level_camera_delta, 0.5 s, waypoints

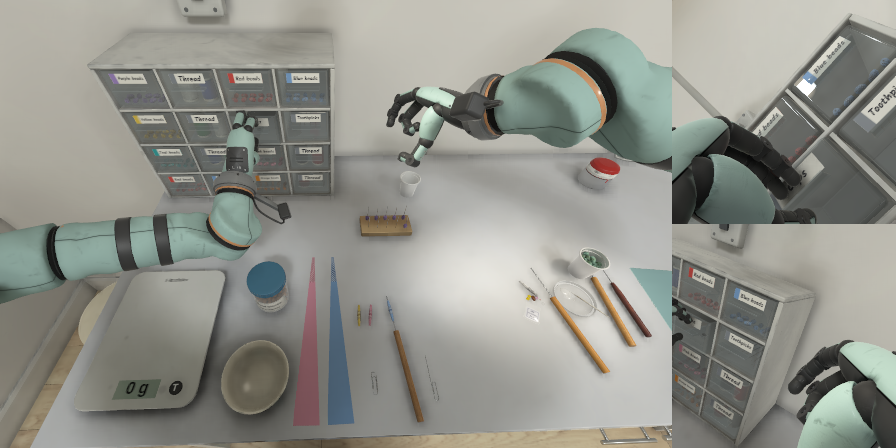R 85 231 351, -53 85 10, -17 -22 96, 35, tips 13 7 93, 13 72 94, 5 37 62. L -150 290 466, -3 27 96, 0 96 -27, 19, tips 13 -24 104, 18 -55 105, 3 -55 105. Camera 482, 1 76 65, 100 -1 0

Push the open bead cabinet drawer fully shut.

R500500500500500500501t500500500i499501500m500500500 L500499516500500500499t500500500i500499500m500500500
